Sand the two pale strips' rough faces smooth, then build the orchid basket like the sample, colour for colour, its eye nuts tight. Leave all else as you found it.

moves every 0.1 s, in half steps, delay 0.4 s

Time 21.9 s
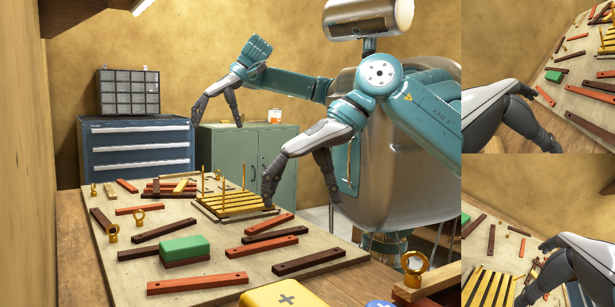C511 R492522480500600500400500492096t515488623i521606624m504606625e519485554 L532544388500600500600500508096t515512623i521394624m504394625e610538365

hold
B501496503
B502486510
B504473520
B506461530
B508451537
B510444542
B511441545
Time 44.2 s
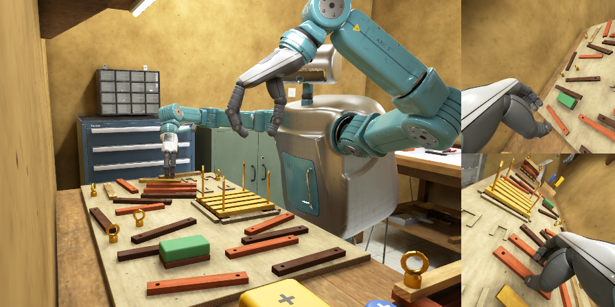C511 R451570532500600500505500400034t515522624i521571625m504571625e477529621 L513517398500600500599500513036t515479624i521428625m504428625e594511404

R500510500t500511500i500488500m500488500
Rt500511500i500492500m500495500
R500502500t500498500i500497500m500498500
Rt500503499i499497499m500498499
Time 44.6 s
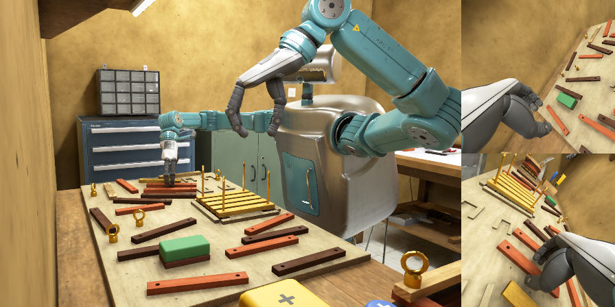C511 R451577533500600500505500400033t516522624i521571625m504570625e477532621 L513517398500600500599500513036t515479624i521428625m504428625e594511404

Rt501509497i499494498m500496498
Rt501515496i499492497m500496498
hold
R498498500t501515496i500491497m500495498
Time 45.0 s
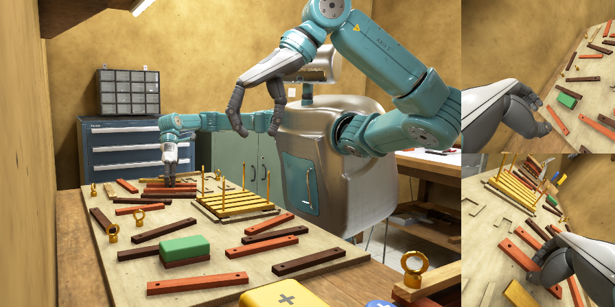C511 R451578533500600500506500400019t515529625i521563626m504563626e477532621 L513517398500600500599500513036t515479624i521428625m504428625e594511404

R494482501t501514496
R484466499
R462476498500502500500e492486482
R446500496e488496471
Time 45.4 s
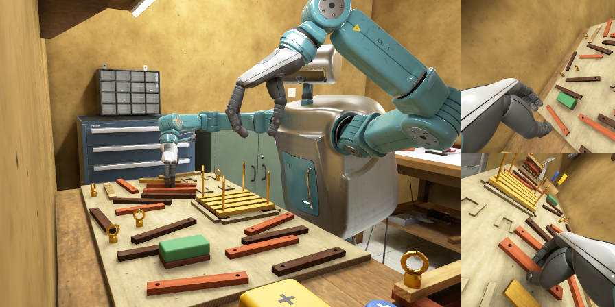C511 R451579533500600500506500400017t515529624i521562625m504562625e477533621 L513517398500600500599500513036t515479624i521428625m504428625e594511404

R458520497500502500500e493506478
R484526499t501511497i500493498m500496499
R498520502t500504499i500498499m500499499
Rt500499500i500501500m500501500
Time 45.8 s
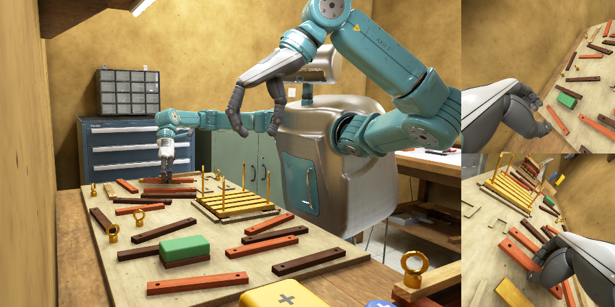C511 R447574533500600500506500400017t515530624i521562625m504562625e477531619 L514517398500600500599500513036t515479624i521428625m504428625e594511404

Rt500499500i500501500m500501500
Rt500498500i500502500m500502500
Rt500498500i500502500m500503500
Rt500495500i500506500m500506500
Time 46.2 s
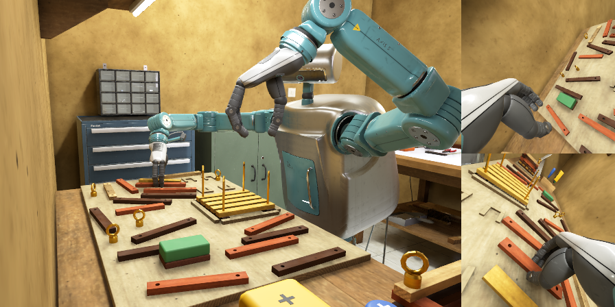C511 R441578532500600500505500400018t515529624i521562625m504562625e476532616 L513517398500600500599500513036t515479624i521428625m504428625e595511404

Rt500497500
hold
R500496500t500498500i500503500m500503500
R500476500500496500500
R504454511500492500500
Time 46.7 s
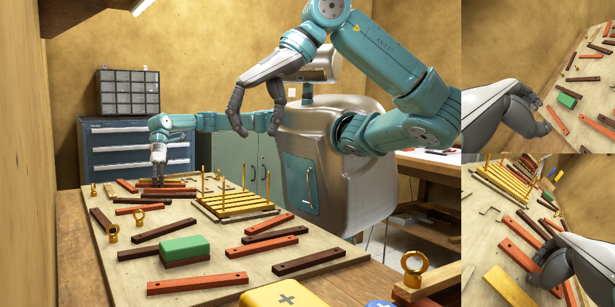C511 R441579532500600500505500400026t515526624i521566625m504566625e476532616 L513517398500600500599500513036t515479624i521428625m504428625e595511404

R513448544500480500500
R524456579500470500500
R531472603500462500500
R535486610500460500500
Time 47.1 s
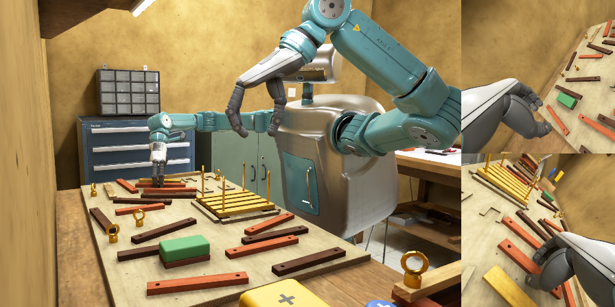C511 R441577532500600500506500400033t515523624i521571625m504571625e476532616 L513517398500600500599500513036t515479624i521428625m504428625e595511404

R533498610500462498500e536498561
R529506599502466498500
R522514575502472498500
R515518551500480498500
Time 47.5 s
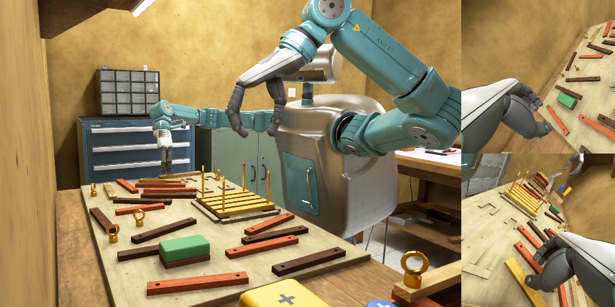C511 R445567547499600499525500403034t515522624i521571625m504572625e479530625 L513517398500600500599500513036t515479624i521428625m504428625e595511404

R509514526500488500500
hold
hold
R500504498
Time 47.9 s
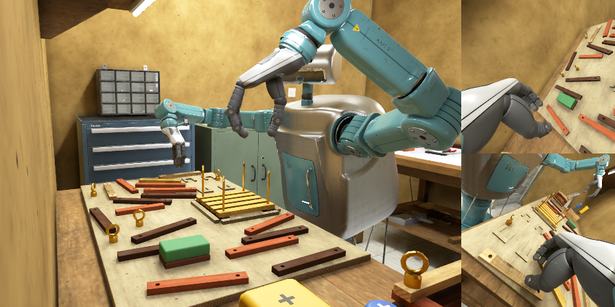C511 R451568567500600499548500412034t515522624i521571625m504572625e486530635 L513517398500600500599500513036t515479624i521428625m504428625e594511404

R500518500502502498500
R500532500
R498538500
R498536500t500503500i500497500m500497500
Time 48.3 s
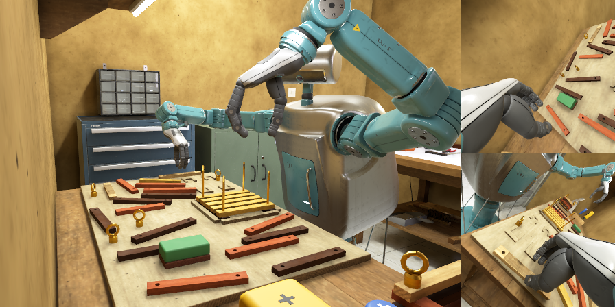C511 R453570570500600499552500415034t515522624i521571625m504572625e487531637 L513517398500600500599500513036t515479624i521428625m504428625e594511404

R500524500t500509500i500492500m500492500
Rt500512500i500488500m500488500
R500502500t500502500i500498500m500499500
R500502500t501506498i499496498m500499499
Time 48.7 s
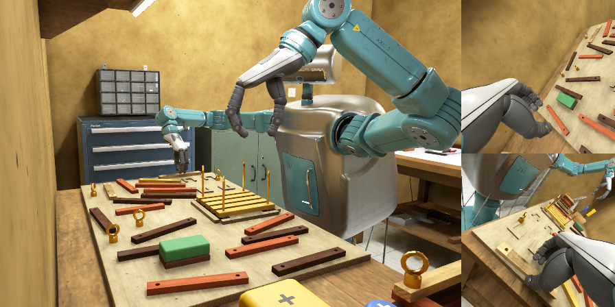C511 R452575570500600500552500414034t515522624i521571625m504572625e487532637 L513517398500600500599500513036t515479624i521428625m504428625e594511404

Rt501512496i499494497m500498498
Rt501514496i499492497m500496498
Rt501512497i500492498
Rm500496499
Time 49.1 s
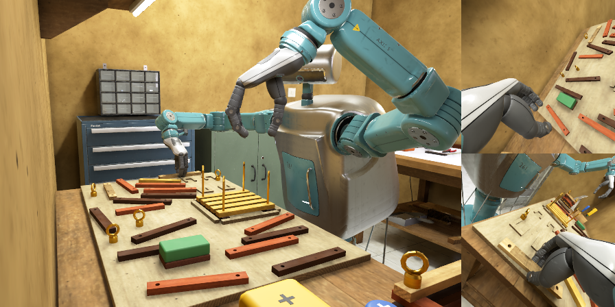C511 R452578570500600500552500414020t515529625i522563626m504564626e487533637 L513517398500600500599500513036t515479624i521428625m504428625e594511404

R500496500
R500478498500492500500
R503460495500482500500
R513458480500464500500e475484466
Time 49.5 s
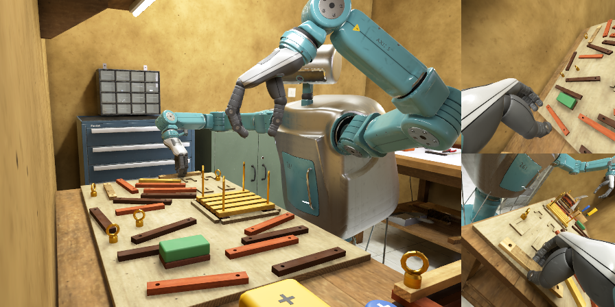C511 R452579570500600500552500414018t515531624i521564625m504564625e487534637 L513517398500600500599500513036t515479624i521428625m504428625e594511404

R520468464500446500500e466486450
R526480455500436500500e459492436
R529488451500436500500e462496432
R530492449500436500500e466496431
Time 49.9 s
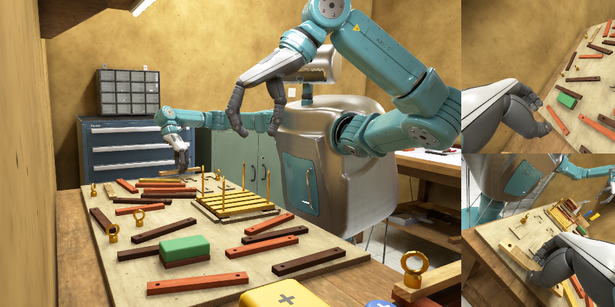C511 R453573569500600500559500420018t515531624i521563625m504564625e486533636 L513517398500600500599500513036t515479624i521428625m504428625e594511404

R532494450500436500500
R532500450500436500500
R529500451500438500500e479480428
R532502450500438500500e483460427
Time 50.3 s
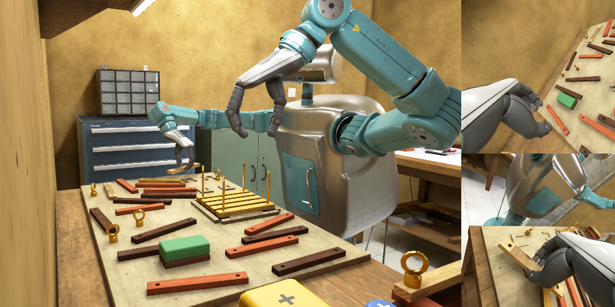C511 R459569559500600500589500454018t515531624i521563625m504564625e479531623 L513517398500600500599500513036t515479624i521428625m504428625e595511404

R532502450500436500500e488450426
R529510451500436500500e494454427
R526516457500442500500e497458428
R516522473500460500500e501478451
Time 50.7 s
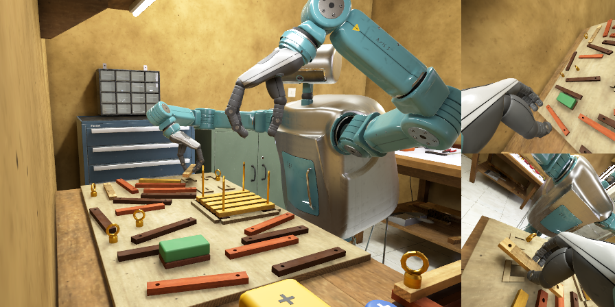C511 R465569549500600500600500499018t515531624i521563625m504564625e473529608 L513517398500600500599500513036t515479624i521428625m504428625e595511404

R506528489500480500500
R500522498
hold
hold
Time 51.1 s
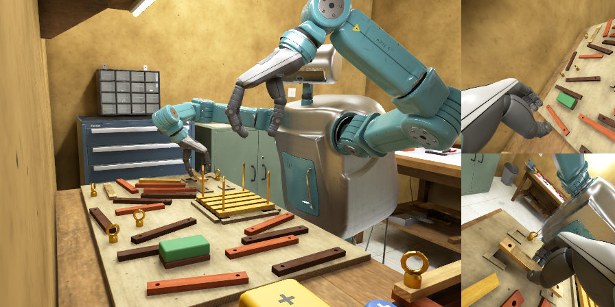C511 R471571539500600500591500542018t515531624i521563625m504564625e471519592 L513517398500600500599500513036t515479624i521428625m504428625e594511404

hold
R500504502500502500500
R500512502
R500514502
R500514500
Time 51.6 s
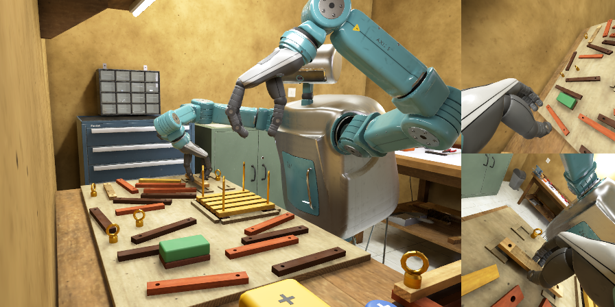C511 R472575539500600500588500547018t515531624i521563625m504564625e471520589 L513517398500600500599500513036t515479624i521428625m504428625e595511404

R500510500
R500508500
hold
R500502500
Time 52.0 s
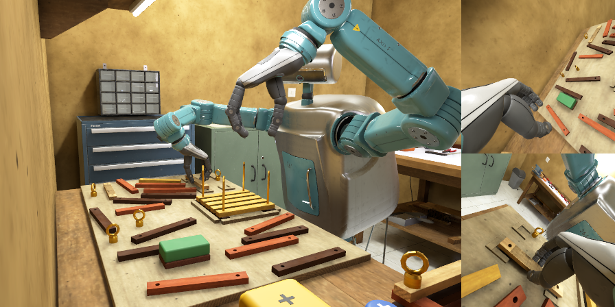C511 R472577539500600500589500546018t515531624i521563625m504564625e471521590 L513517398500600500599500513036t515479624i521428625m504428625e595511404

hold
hold
Rt500506498i500496499m500498499
Rt499500500i500499500m500499500
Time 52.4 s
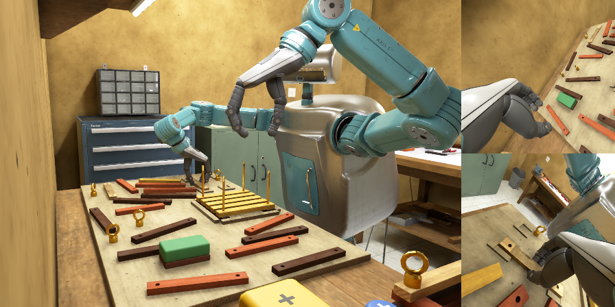C511 R472578539500600500589500546018t515531624i521563625m504564625e471522590 L513517398500600500599500513036t515479624i521428625m504428625e595511404

Rt500499500i500501500m500501500
Rt500499500i500502500m500502500
Rt500498500i500503500m500503500
Rt500498500i500503500m500503500
Rt500496500i500503500m500503500
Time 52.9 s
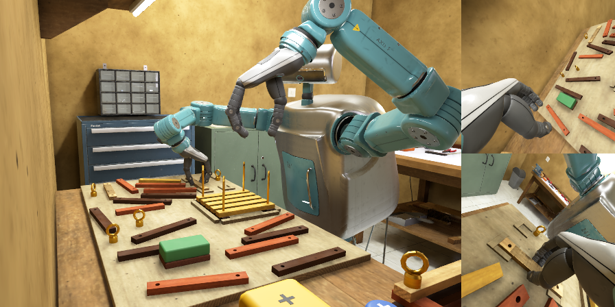C511 R472579539500600500589500546019t515530624i521564625m504564625e471522590 L513517398500600500599500513036t515479624i521428625m504428625e595511404

hold
Ri500502500
Rt501498500m500501500
R500486500t501497500i500503500m500503500
R500462500
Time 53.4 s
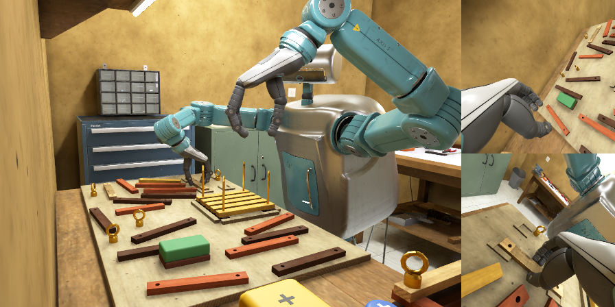C511 R472579539500600500589500546026t515527624i521568625m504568625e471522590 L513517398500600500599500513036t515479624i521428625m504428625e595511404

R513440515500498500500e504466517
R536430541500492500500e509456545
R558442564500490500500
R569468577500490500500
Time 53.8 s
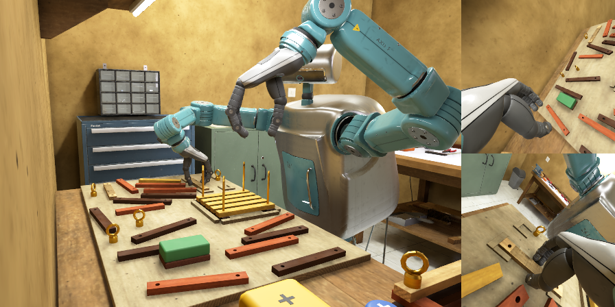C511 R472578539500600500589500546031t515524624i521570625m504570625e471522590 L513517398500600500599500513036t515479624i521428625m504428625e595511404

R566494572500492498500
R550512554500494498500e512504556
R530516533500496498500
R513510515
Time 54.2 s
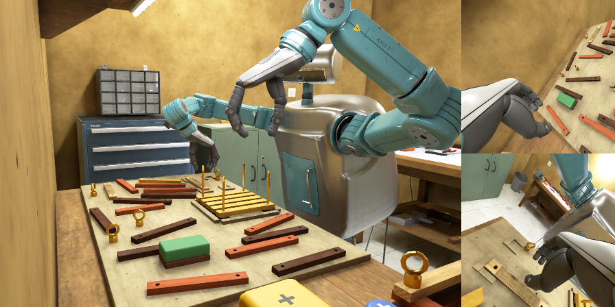C511 R478565546500600500587500550034t515522624i521572625m504572625e473514598 L513517398500600500599500513036t515479624i521428625m504428625e595511404

hold
hold
hold
R500516500
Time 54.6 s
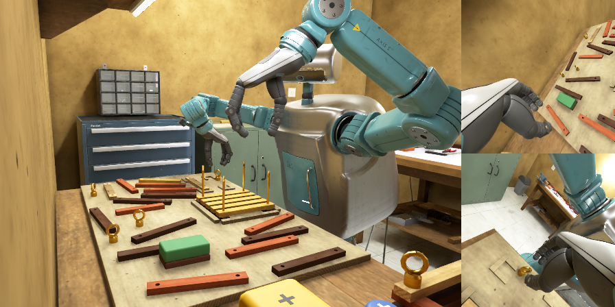C511 R489565558500600500584500554035t515522624i521572625m504572625e475514611 L513517398500600500599500513036t515479624i521428625m504428625e595511404

R500532500
R500540500
R500542500
R500540500
